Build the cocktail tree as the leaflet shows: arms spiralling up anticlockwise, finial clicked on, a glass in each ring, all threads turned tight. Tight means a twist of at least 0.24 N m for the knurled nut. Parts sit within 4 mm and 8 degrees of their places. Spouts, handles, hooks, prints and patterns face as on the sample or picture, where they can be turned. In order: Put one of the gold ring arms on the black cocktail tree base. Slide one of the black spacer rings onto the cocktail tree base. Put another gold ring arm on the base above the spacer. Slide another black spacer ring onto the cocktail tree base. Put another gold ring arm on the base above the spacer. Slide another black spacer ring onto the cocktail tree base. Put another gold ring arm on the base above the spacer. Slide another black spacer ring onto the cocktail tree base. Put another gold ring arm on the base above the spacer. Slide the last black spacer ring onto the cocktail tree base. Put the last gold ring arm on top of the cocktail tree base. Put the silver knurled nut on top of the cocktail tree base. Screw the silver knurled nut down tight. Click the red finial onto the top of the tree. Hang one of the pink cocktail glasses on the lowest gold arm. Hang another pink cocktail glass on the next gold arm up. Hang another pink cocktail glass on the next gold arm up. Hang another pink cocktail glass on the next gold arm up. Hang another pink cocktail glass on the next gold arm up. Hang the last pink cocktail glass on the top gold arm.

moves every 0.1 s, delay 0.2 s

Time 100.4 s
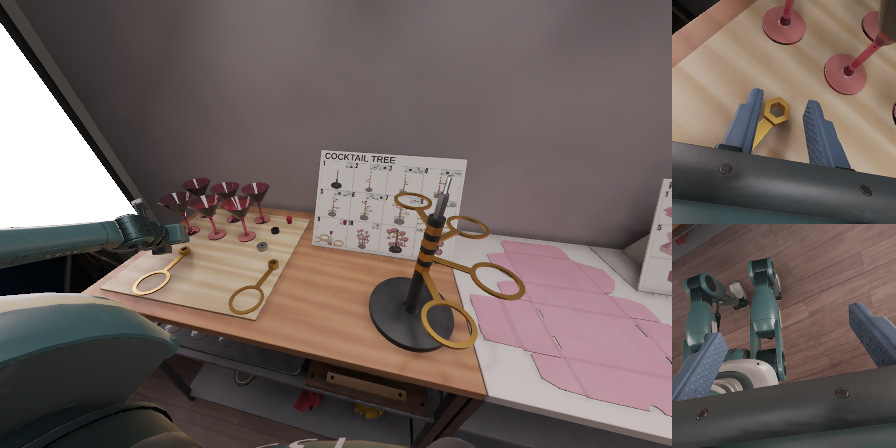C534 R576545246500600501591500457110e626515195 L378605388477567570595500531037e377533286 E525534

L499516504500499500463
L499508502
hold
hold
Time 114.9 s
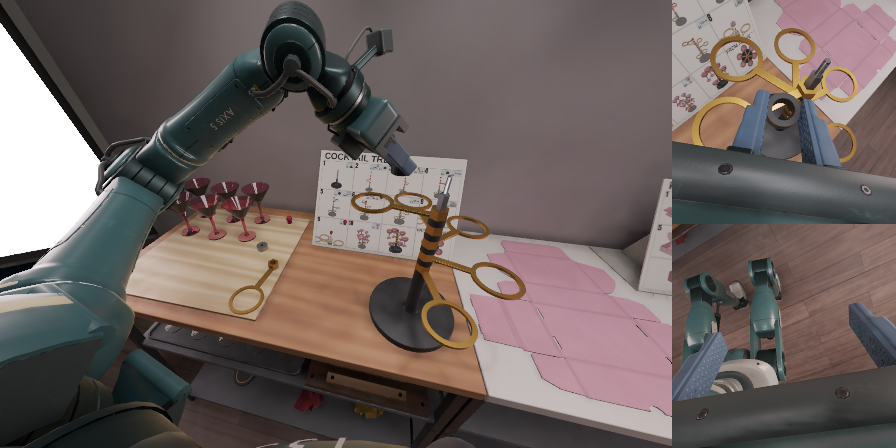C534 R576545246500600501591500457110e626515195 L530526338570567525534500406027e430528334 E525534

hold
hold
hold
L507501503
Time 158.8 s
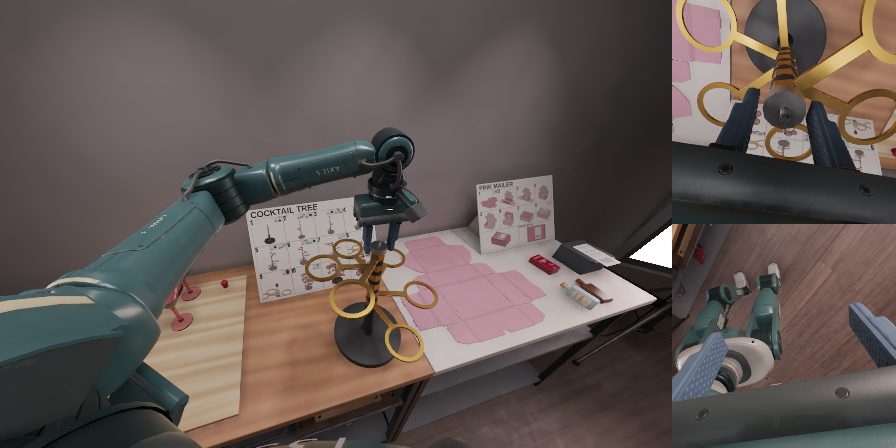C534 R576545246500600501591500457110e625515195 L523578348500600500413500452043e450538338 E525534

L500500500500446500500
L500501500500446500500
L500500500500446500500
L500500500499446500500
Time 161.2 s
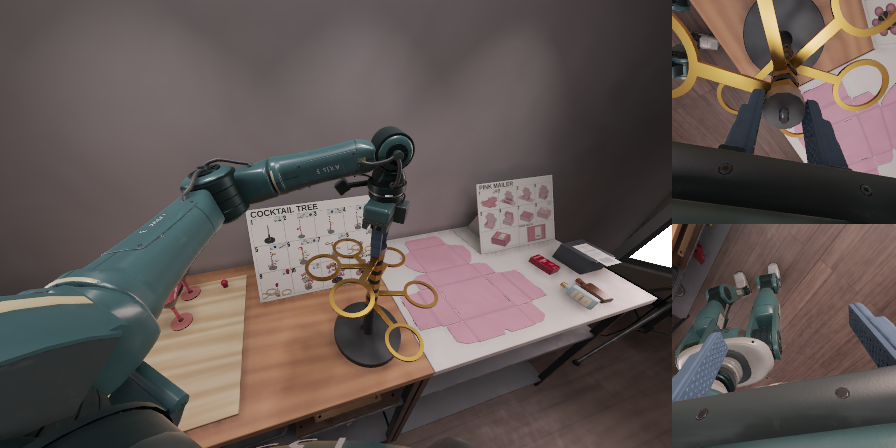C534 R576544246500600501591500457110e625514195 L522577348500600500561500579034e450538338 E525534

L500500501501553500500
L500500501501553499500
L500500501501553499500
L500500501501554499500
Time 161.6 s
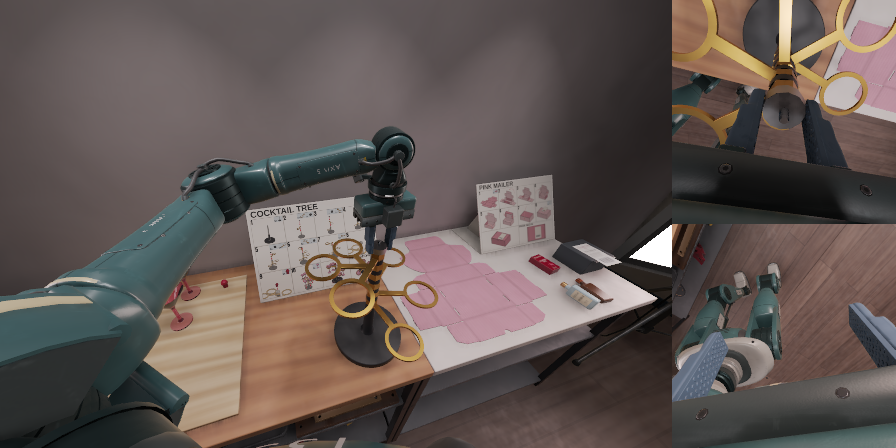C534 R576545246500600501591500457110e625514195 L522577348500600499599501511034e450538338 E525534

L500500501501553499500
L500500501501553499500
L500500501501554499500
L500500501501553499500
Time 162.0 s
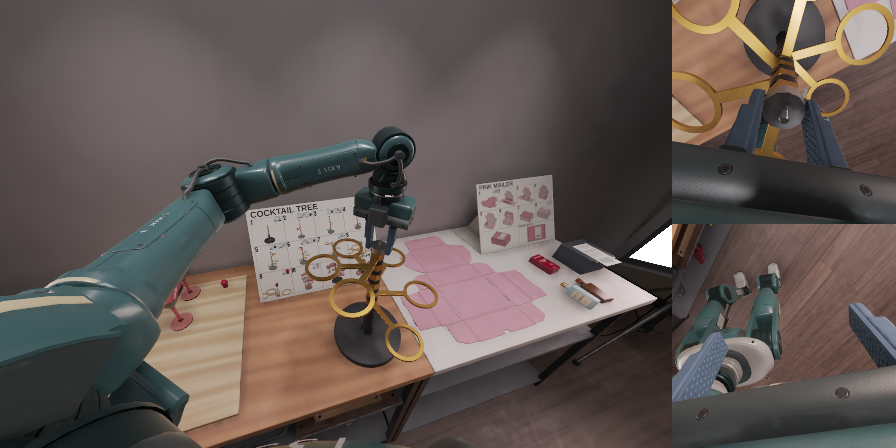C534 R576545246500600501591500457110e625514195 L522577348499600499576500435034e450538338 E525534

L500500501501553499500
L500500501500553499500
L500500501500554499500
L500499501500554499500
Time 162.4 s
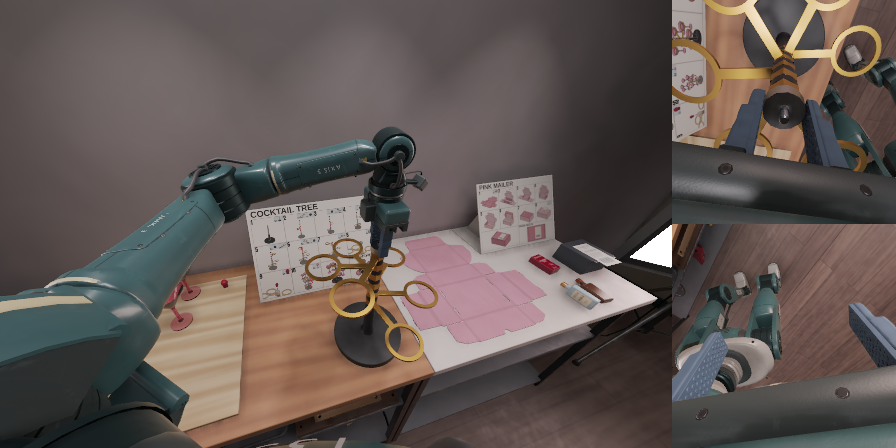C534 R576545246500600501591500457110e625514195 L522577348499600500505500400034e450538338 E525534

L500499501500553499500
L500499501500553499500
L500499501501553499500
L500499501501553499500
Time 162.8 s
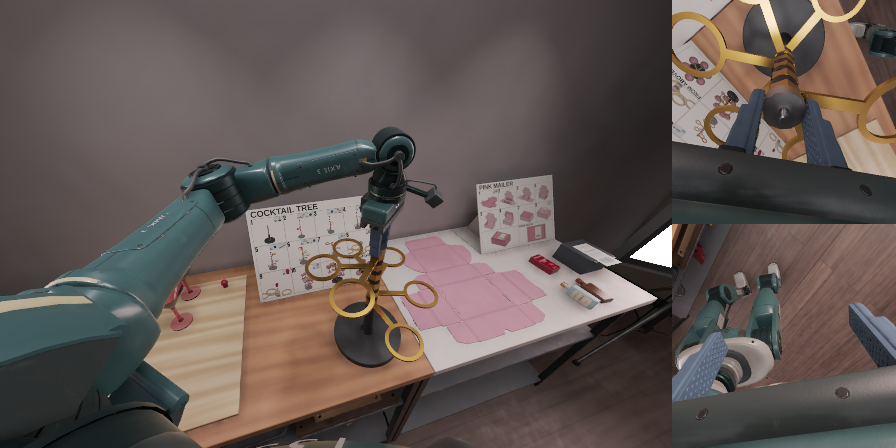C534 R576545246500600501591500457110e625514195 L522577348499600500430499428034e450538338 E525534

L500499501500553499500
L500499501500553499500
L500499501501553499500
L500499501501553499500
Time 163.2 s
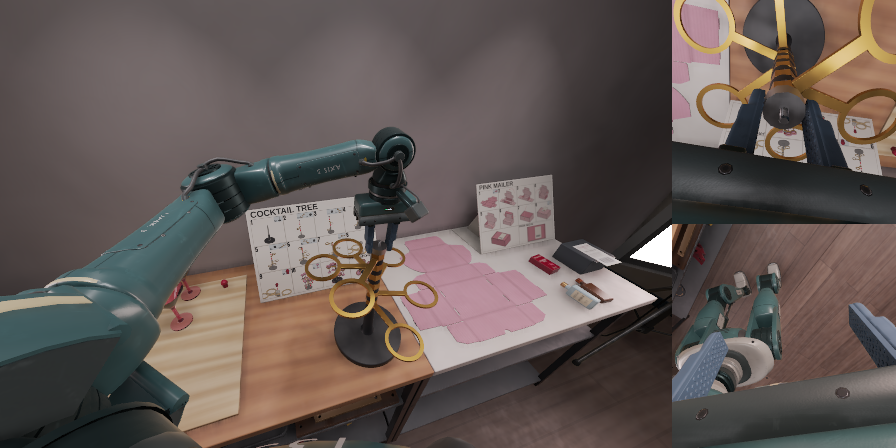C534 R576545246500600501591500457110e625514195 L522577348499600500401499511034e450538338 E525534

L500499501500554499500
L500499501500551499500
L500499501500542499500
L500499501500530499500
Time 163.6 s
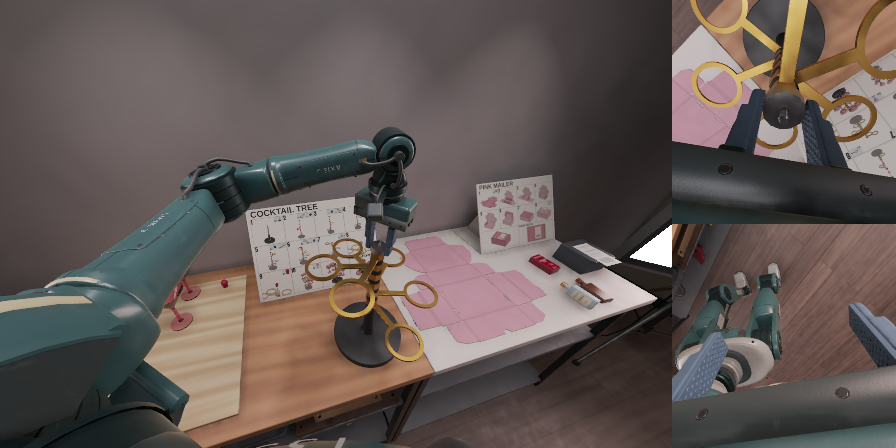C534 R576545246500600501591500457110e625514195 L522578348499600500439500579034e450538338 E525534

L500499501500516499500
L500499501500505499500
hold
hold
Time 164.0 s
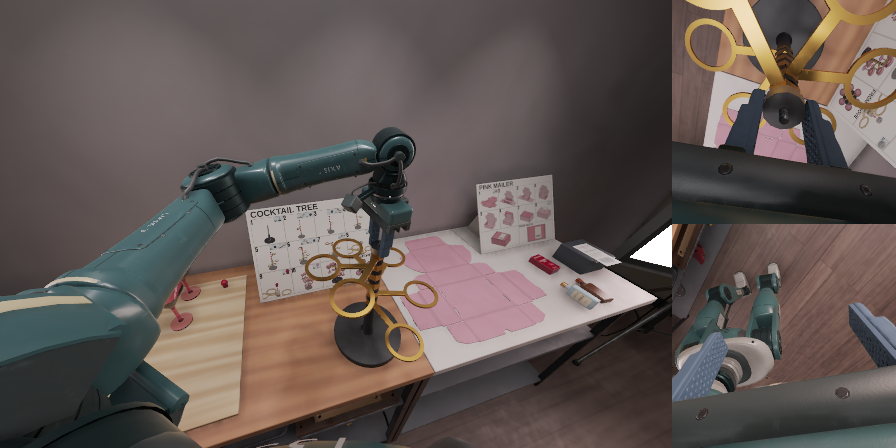C534 R576545246500600501591500457110e625514195 L522578348499600500464500593034e450538338 E525534

L500499501500492499510
L500498501500482499509
L500498501500466499500
L500500499500452499500
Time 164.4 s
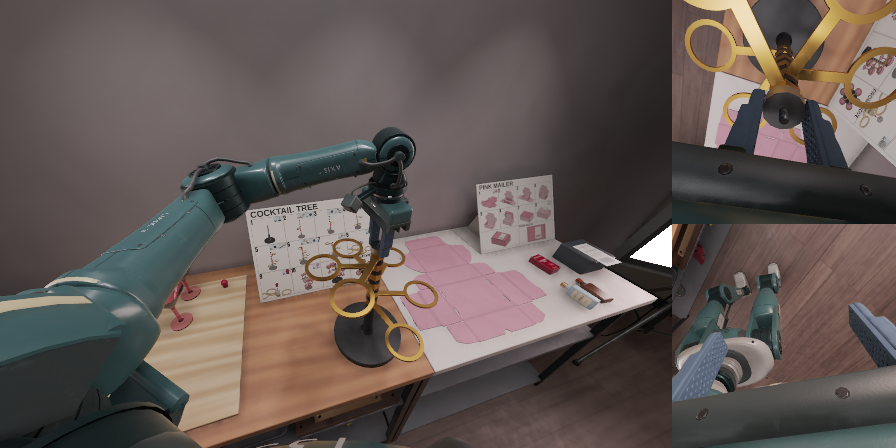C534 R576545246500600501591500457110e625514195 L522577348499600500457500590040e450538338 E525534

L501501499499447500500
L501500500499447500500
L500500500500447500500
L500500500500446500500
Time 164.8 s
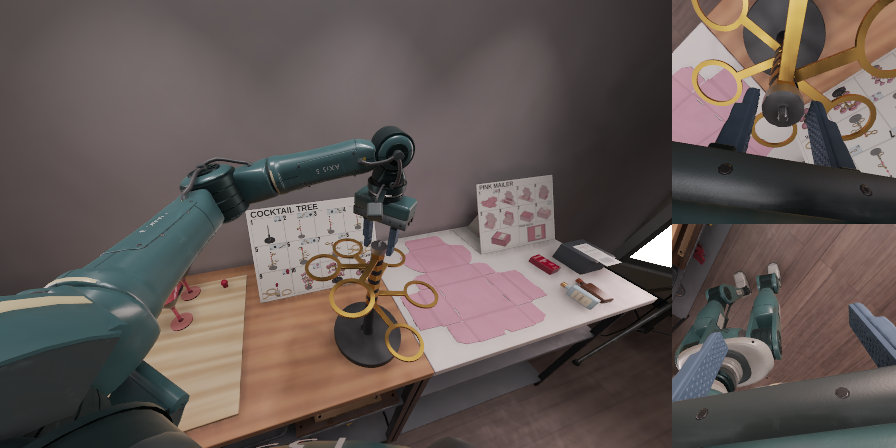C534 R576545246500600501591500457110e625514195 L523577348500600500408500540043e450538338 E525534

L500500500499446500500e498498501
L500500499499447499500
L500500500500446500500
L500501500500445500500
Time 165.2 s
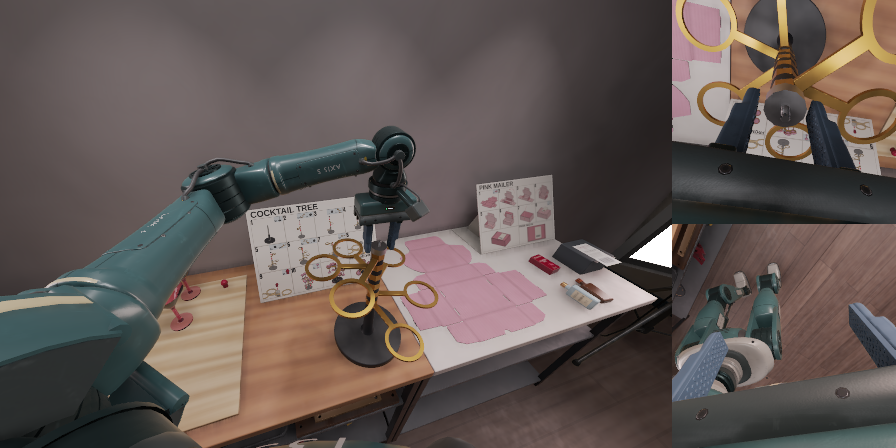C534 R576545246500600501591500457110e625515195 L523577348500600500408500461043e450538338 E525534

L500500500500446500500
L500500500499446500500
L500500500499446500500
L500500500500447500500
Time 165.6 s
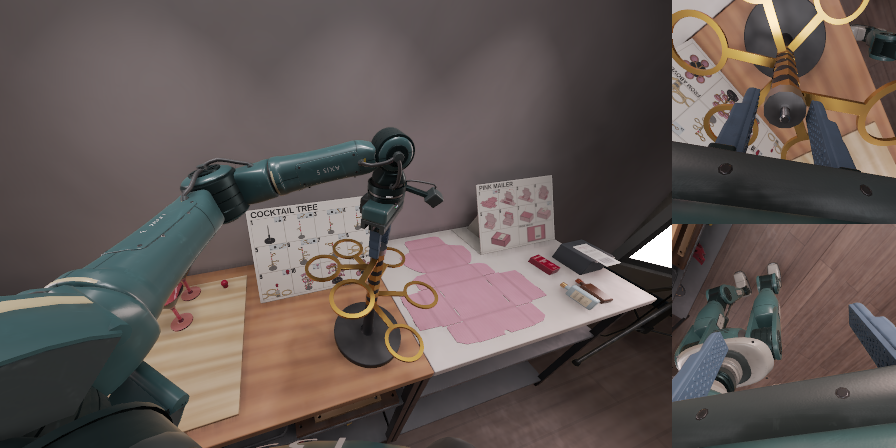C534 R576545246500600501591500457110e625515195 L523578348500600500467500406043e450538338 E525534

L500500500500446500500
L500500500500446500500
L500500500500446500500
L500500500499446500500
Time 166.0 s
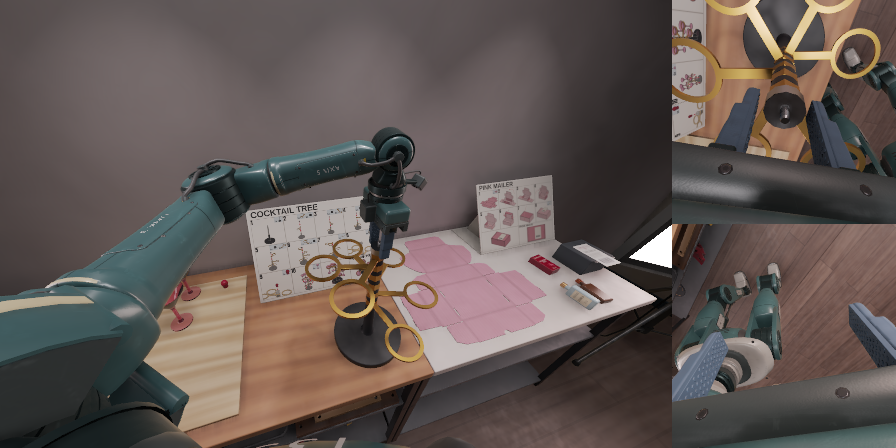C534 R576545246500600501591500457110e626515195 L523578348500600500555500417043e450539338 E525534

L500500500499446500500
L500500500500446500500
L500500500500446500500e499497501
L500500500499446500500
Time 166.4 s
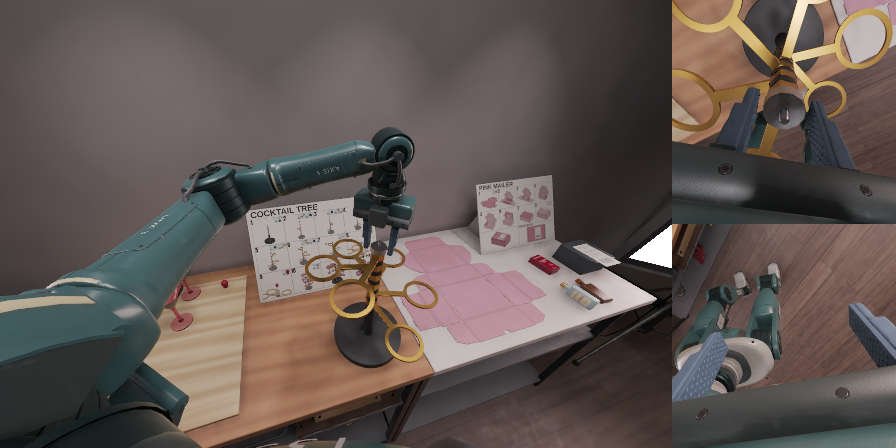C534 R576545246500600501591500457110e626515195 L523578348500600500599500484043e450539338 E525534

R500500500 L500499500499446500500
L500500500500446500500
L500500500500446500500
L500500500500449500500
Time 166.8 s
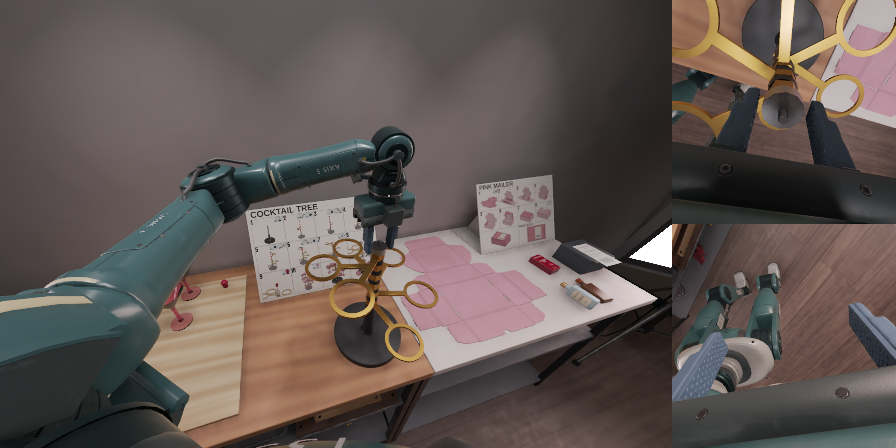C534 R576545246500600501591500457110e625514195 L523577348500600500585500553043e450538338 E525534

L500500500499458500500
L500500499499471500484
L500500500500495500500
L500500500500519500500
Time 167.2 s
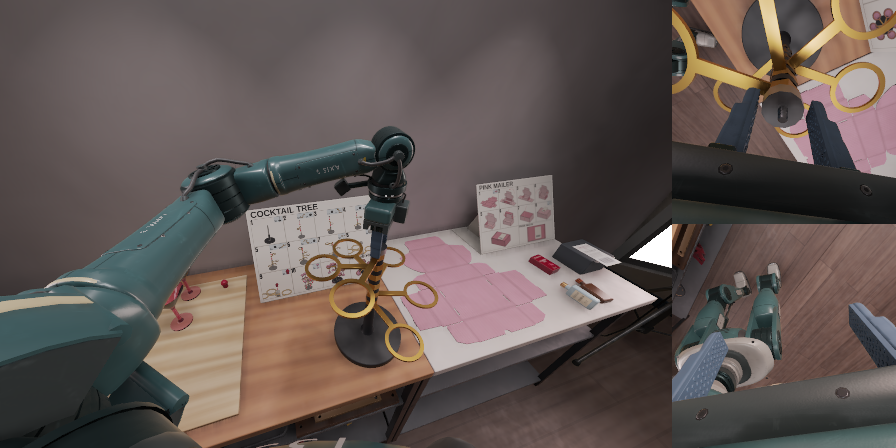C534 R576545246500600501591500457110e625514195 L523577348500600500531500595043e450538338 E525534

L500500501501537500500
L500500501501548500500
L500500501501552500500
L500500501501553500490
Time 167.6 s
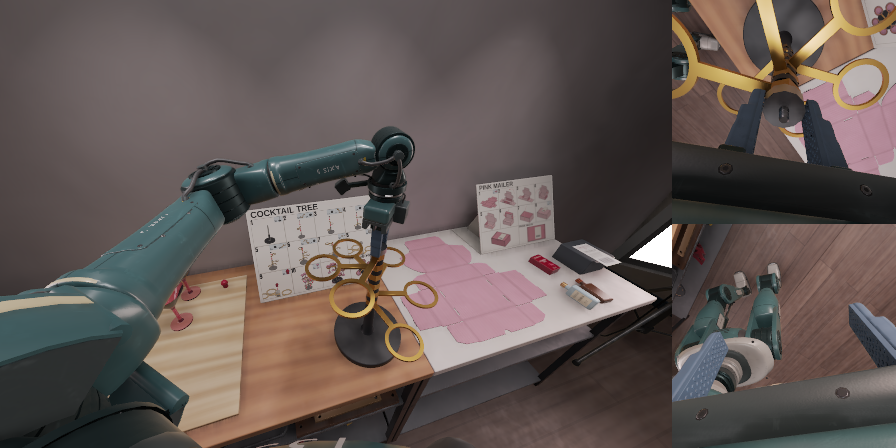C534 R576545246500600501591500457110e625514195 L523577348500600500562500579034e450538338 E525534

L500500501501554500500
L500500501501554499500
L500500501501553499500
L500500501501553499500
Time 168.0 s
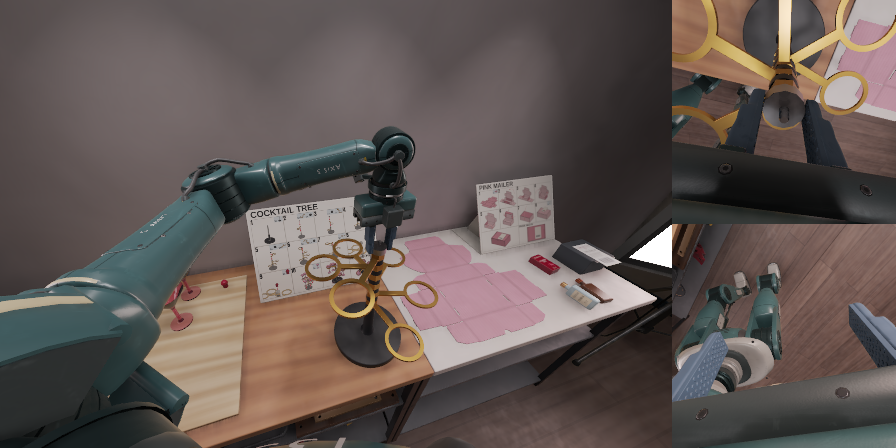C534 R576545246500600501591500457110e625514195 L522577348499600499600501510034e450538338 E525534

L500500501501553499500
L500500501501553499500
L500500501501553499500
L500500501501553499500
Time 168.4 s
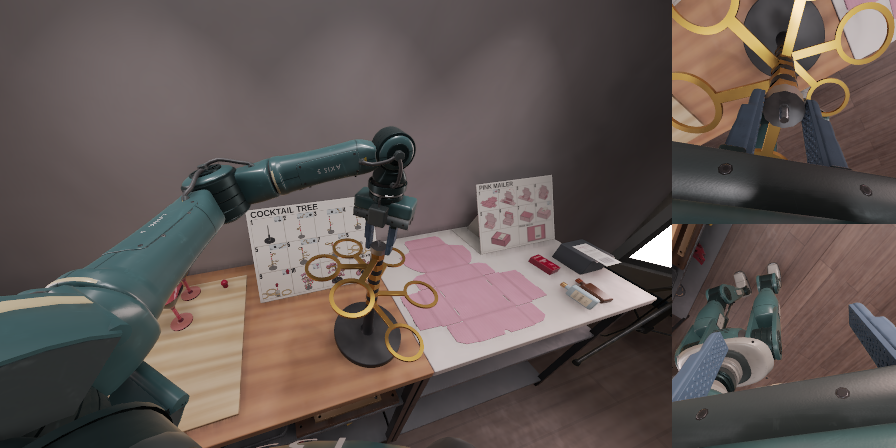C534 R576545246500600501591500457110e625514195 L522577348499600500575500434034e450538338 E525534

L500500501500553499500
L500500501500554500500
L500500501501553500500
L500500501501553499500
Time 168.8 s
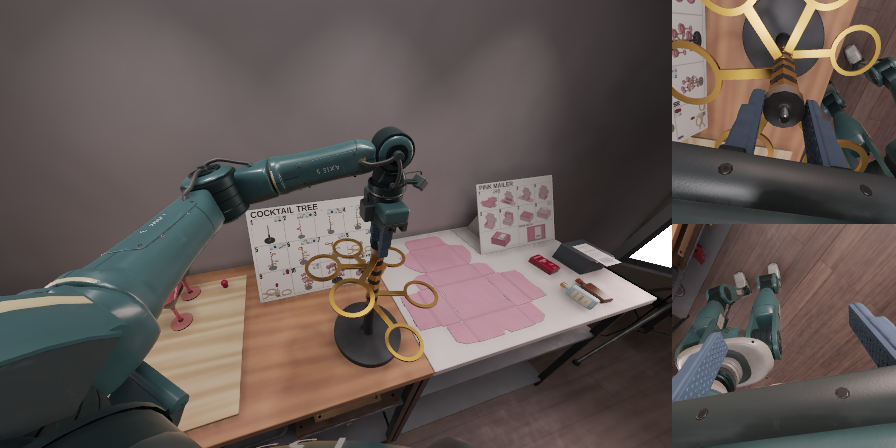C534 R576545246500600501591500457110e625514195 L522577348500600500493500400034e450538338 E525534

L500500501501553499500
L500499501501553499500
L500499501501553499500
L500499501501553499500
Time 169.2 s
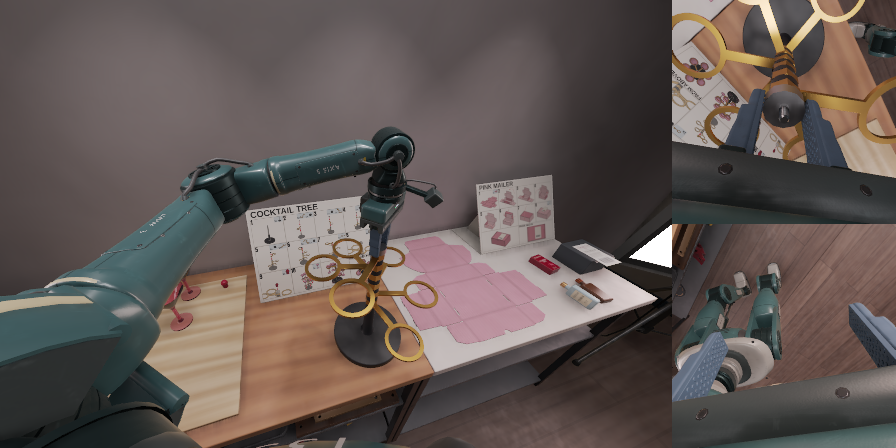C534 R576545246500600501591500457110e625514195 L522577348500600499430499428034e450538338 E525534

L500499501501553499500
L500499501501553499500
L500499501501553499500
L500499501501554499500
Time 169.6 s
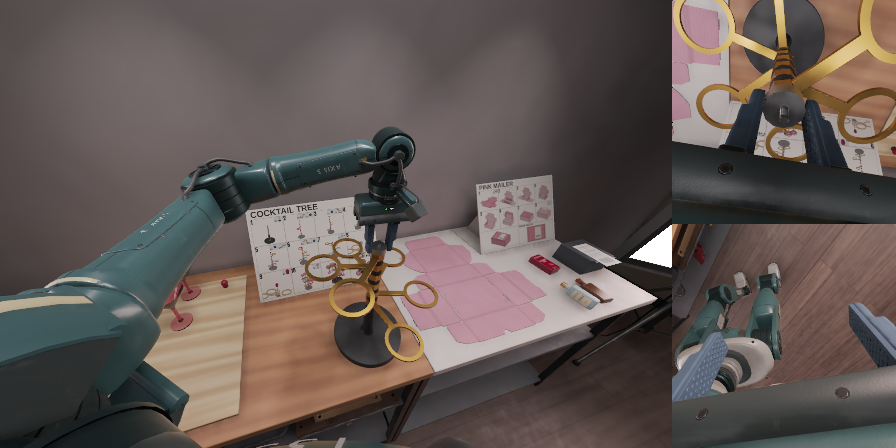C534 R576545246500600501591500457110e625514195 L522577348499600499400499501034e450538338 E525534

L500499501501553499500
L500499501500551499500
L500499501500542499500
L500499501500531499500
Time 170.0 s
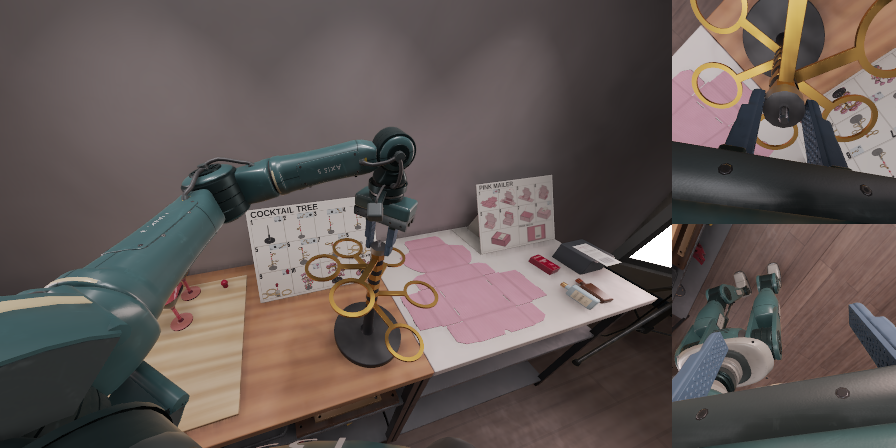C534 R576545246500600501591500457110e625514195 L522577348499600500432499573034e450538338 E525534

L500499501500516499500
hold
hold
L500500501500492499510
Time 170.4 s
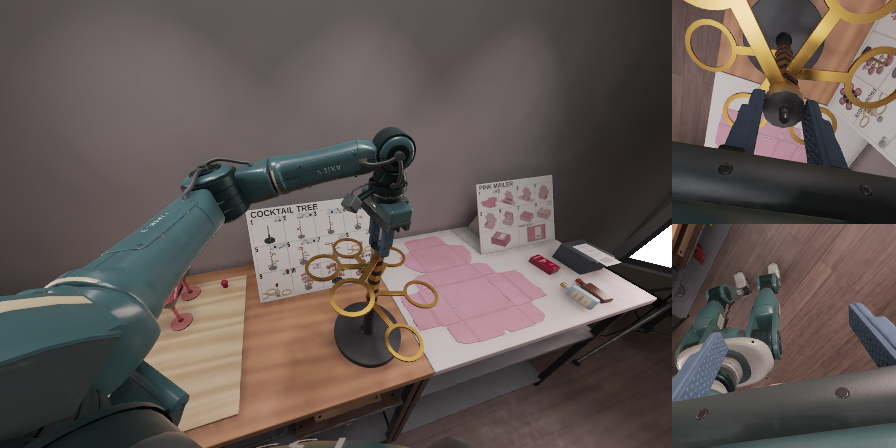C534 R576545246500600501591500457110e625514195 L522578348499600500464500593034e450538338 E525534

L500500501500482499509
L500500501500466499500
L501501499499453499500
L501500499499447500500
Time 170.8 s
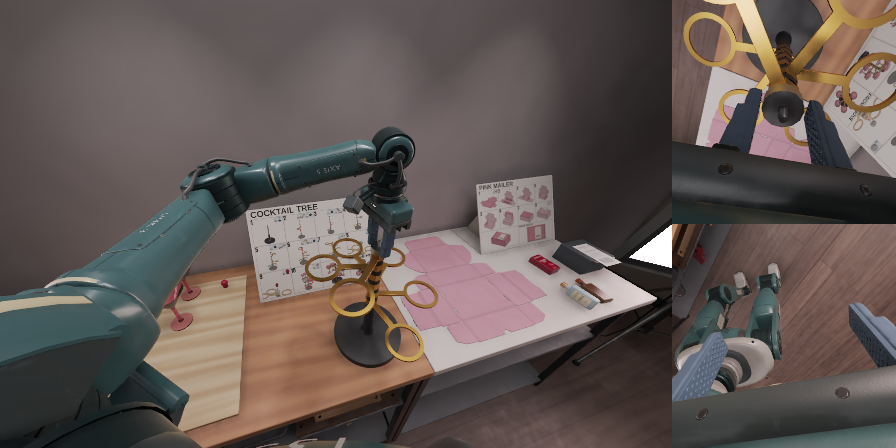C534 R576545246500600501591500457110e626514195 L522577348500600500447500585043e450538338 E525534

L500500500499446500500
L500500500500446500500
L500500500500447500500
L500500499500446500500e499498501
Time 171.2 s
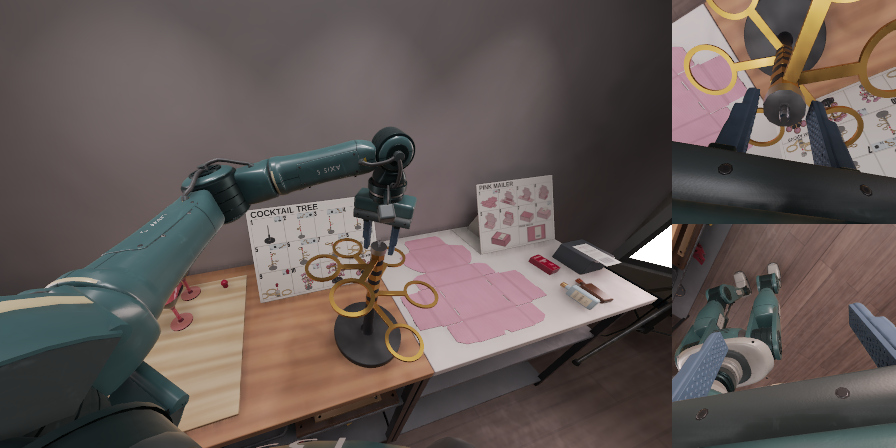C534 R576545246500600501591500457110e625514195 L523578348500600500402500521043e450538338 E525534

L500500499499447500500
L500500500499446500500
L500500500500446500500
L500500500500446500500
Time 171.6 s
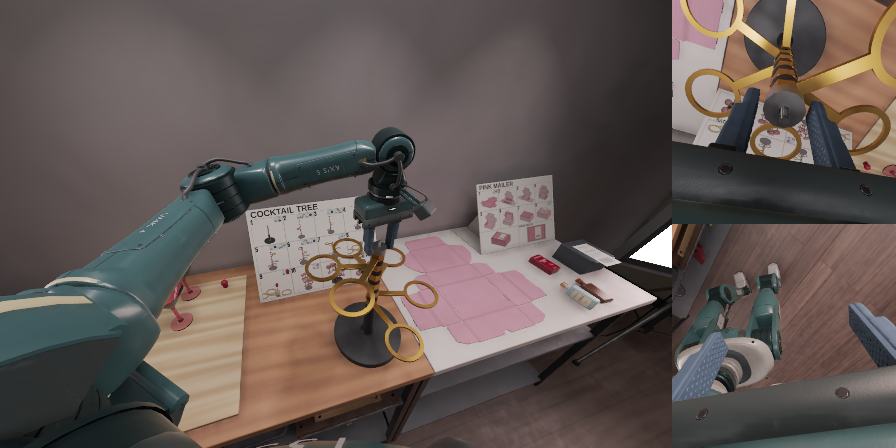C534 R576545246500600501591500457110e626514195 L523577348500600500418500443043e450538338 E525534

L500500500500446500500
L500500500500446500500
L500500500499446500500
L500500500499447499500
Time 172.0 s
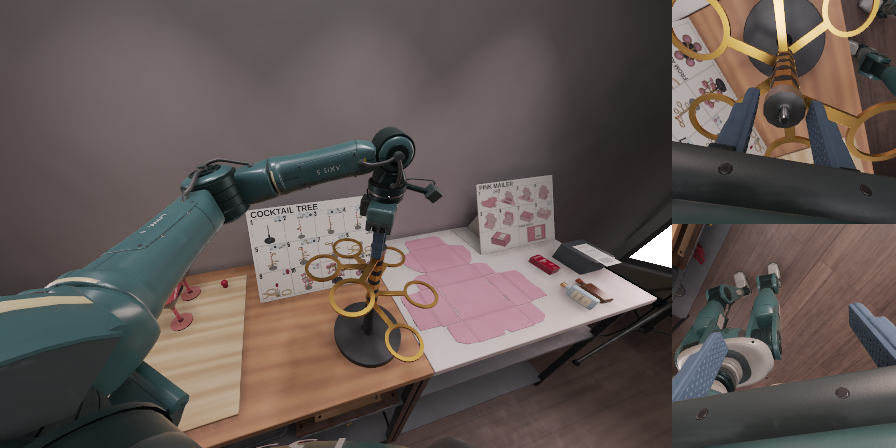C534 R576545246500600501591500457110e626514195 L523578348500600500497500400043e450538338 E525534

L500500500500446500500
L500500500500446500500
L500500500500446500500
L500500500499446500500
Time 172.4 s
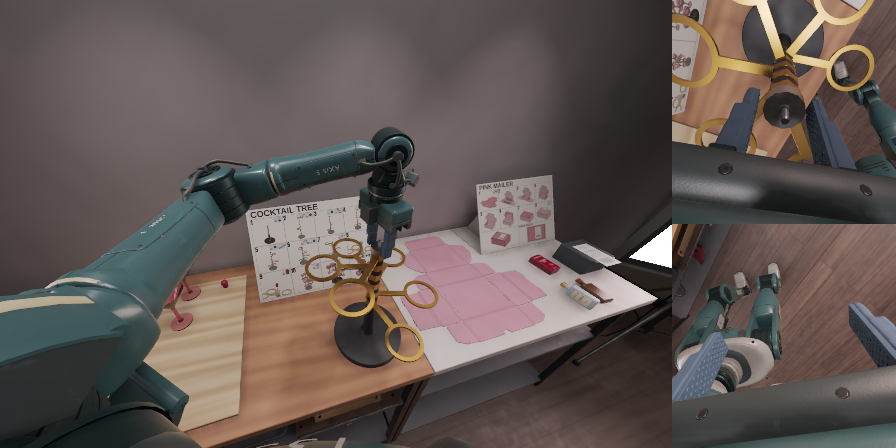C534 R576545246500600501591500457110e626514195 L523578348500600500563500423043e450539338 E525534

L500500500499446500500e500496501
L500500500500446500500
L500500500500446500500
L500500500499446500500
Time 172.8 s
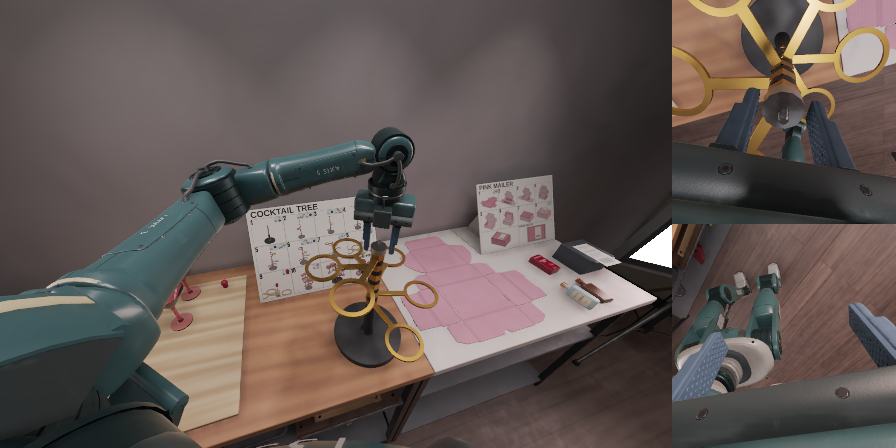C534 R576545246500600501591500457110e626514195 L523578348500600500600500494043e450538338 E525534

L500500500499446500500
L500500500500446500500
L500500500500448500500
L500500500499458500500
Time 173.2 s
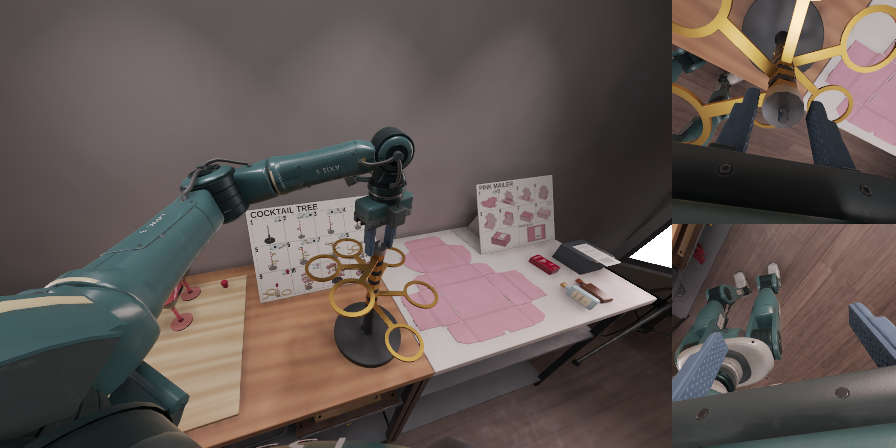C534 R576545246500600501591500457110e626514195 L523578348500600500572500569043e450538338 E525534

L500500500499471500484
L500500500500495500500
L500500500500518500500
L500500501501536500500
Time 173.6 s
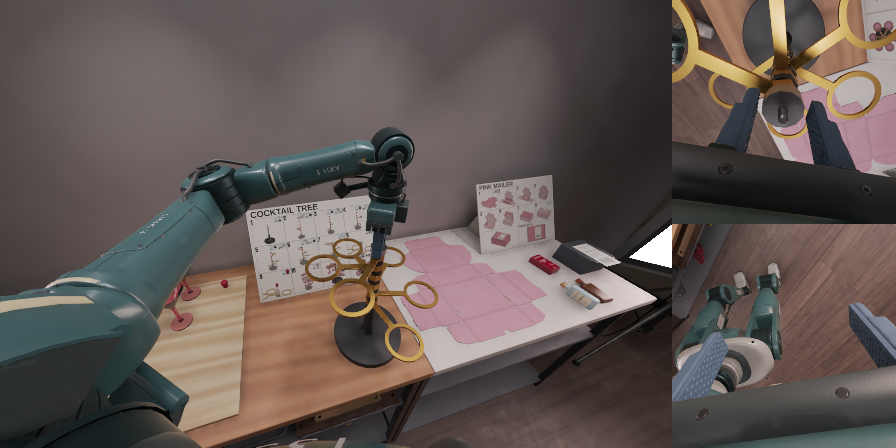C534 R576545246500600501591500457110e626515195 L523578348500600500530500596035e450539338 E525534

L500500501501548500500
L500500501501552500500
L500500501501553500490
L500500501501554500500
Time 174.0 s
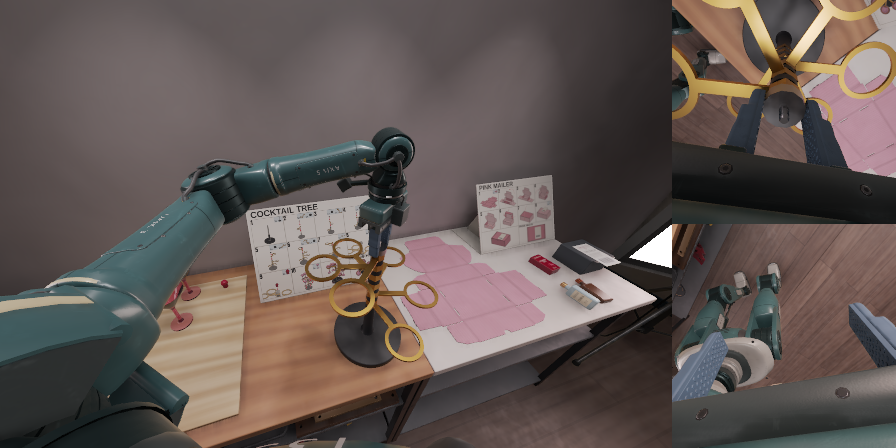C534 R576545246500600501591500457110e626515195 L523578348500600500576500565034e450538338 E525534

L500500501501553500500
L500500501501553500500
L500500501501554499500
L500500501501554499500
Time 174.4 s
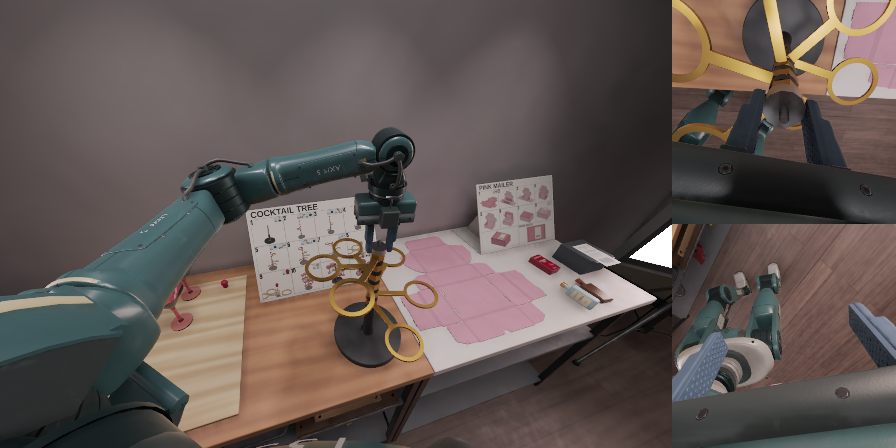C534 R576545246500600501591500457110e626515195 L523578348500600500599500490034e450538338 E525534

L500500501501553500500
L500500501500553500500
L500500501501553500500
L500500501501553500500
